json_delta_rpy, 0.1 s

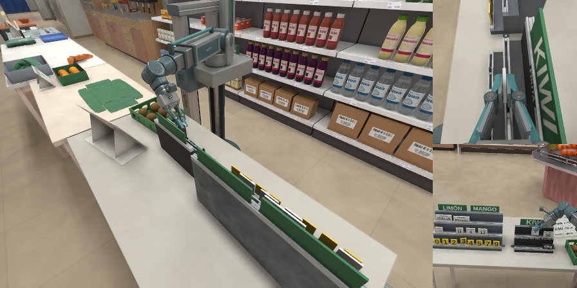R 413 -509 157, 70 0 -71, -1 -100 0, 4. Camera 993 -832 594, -59 50 -64, 67 75 -3

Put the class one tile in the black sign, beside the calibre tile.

{"arm": {"position": {"x": -1.1, "y": 0.0, "z": -0.1}, "grip": 0.00}}
